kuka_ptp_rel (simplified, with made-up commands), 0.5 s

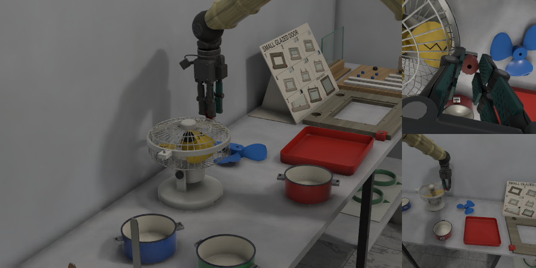R joints 137 -13 -24 89 30 -58 167, 820 -297 214, -1 0 -100, -25 -97 1, 23. Torso joints 580. Camera 294 1286 822, 31 -87 -38, -95 -32 -2

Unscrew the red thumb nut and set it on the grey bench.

PTP_REL {A1 0.15, A2 0.01, A3 -0.05, A4 0.03, A5 0.00, A6 -0.14, A7 0.03}
GRIP(32.7)
